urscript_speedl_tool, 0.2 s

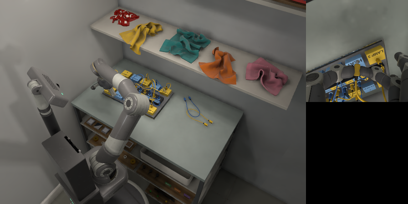R -276 1259 1236, 9 96 27, -54 -18 82, 6, tips 0 -16 156, 30 95 177, 0 13 159, -30 95 176. Base. Camera 1381, 0 74 67, 100 0 0

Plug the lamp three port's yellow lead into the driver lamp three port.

speedl(in_tool([-0.118, -0.018, -0.152, 0.26, -0.31, 0.46]), a=5)
rq_move(255)
set_thumb([0.000, 0.000, 0.000])
set_index([0.000, 0.000, 0.000])
set_middle([0.000, 0.000, 0.000])
set_ring([0.000, 0.000, 0.000])
set_base([0.000, 0.000, 0.00])
